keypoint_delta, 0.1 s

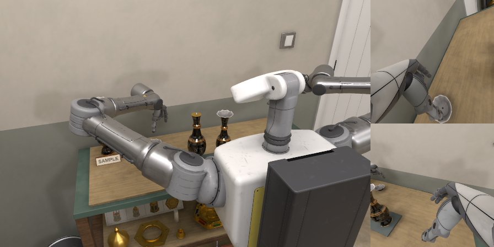R 404 559 1151, -48 87 -13, -27 0 96, 86, tips 10 0 134, 26 101 136, 7 102 135, -11 44 71. L -138 662 1195, 0 100 0, -41 0 -91, 64, tips 10 4 134, 16 -106 135, 7 -47 80, -11 -44 71. Base. Camera 1593, -1 48 88, 100 3 0

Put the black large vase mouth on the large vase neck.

R500500500501500496498500504t500500500i500500500m500500500r500500499 L469531503511500501491499499t500500500i500501500m500500500r500501499 B500500500
